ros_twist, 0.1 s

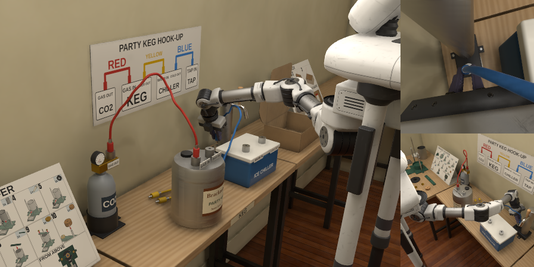R 879 -246 101, 6 -48 -87, -99 -12 0, 18. Base. Camera -234 1215 828, 59 -72 -36, -76 -65 4

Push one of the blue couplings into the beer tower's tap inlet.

twist: {linear: {x: 0.001, y: -0.005, z: -0.052}, angular: {x: 0.00, y: 0.00, z: 0.00}}
gripper: {position: 0.000}
cmd_vel: {linear: {x: 0.000, y: 0.000}, angular: {z: 0.00}}
